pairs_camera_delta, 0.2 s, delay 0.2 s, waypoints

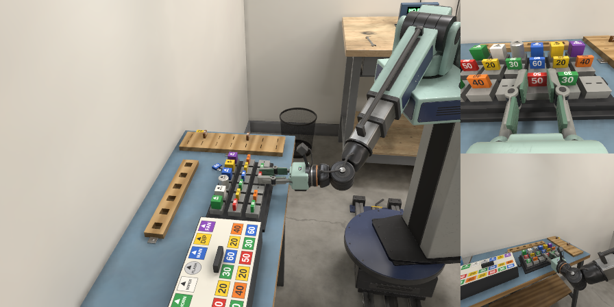R 101 67 1181, -97 1 25, 20 -54 81, 28. Base. Camera 1588, -6 -84 -54

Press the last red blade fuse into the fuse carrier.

position x=+0 y=+0 z=+0 rotation rx=+0.2 ry=+0.1 rz=-0.2 grip=+5 | base forward=+0 left=+0 turn_left=+0.0
